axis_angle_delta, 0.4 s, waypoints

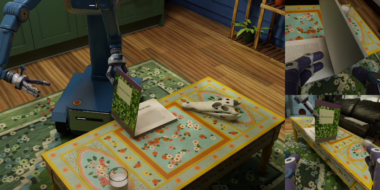R 621 -112 216, 2 96 -28, 96 5 26, 126, tips 0 -75 146, 12 74 147, -12 74 147. L 498 248 210, 69 20 -69, 40 -91 14, 36, tips 0 27 146, 12 -26 147, -12 -26 147. Camera 1998 587 1181, -82 -12 -56, -15 99 1

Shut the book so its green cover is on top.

right position: 0.0 0.0 0.0; rotation: -0.60 0.73 0.32 0.4; thumb: 0.0 0.0 0.0; index: 0.0 0.0 0.0; middle: 0.0 0.0 0.0
left position: -4.7 4.3 -2.0; rotation: -0.58 -0.16 0.80 17.4; thumb: 0.0 0.0 0.0; index: 0.0 0.0 0.0; middle: 0.0 0.0 0.0
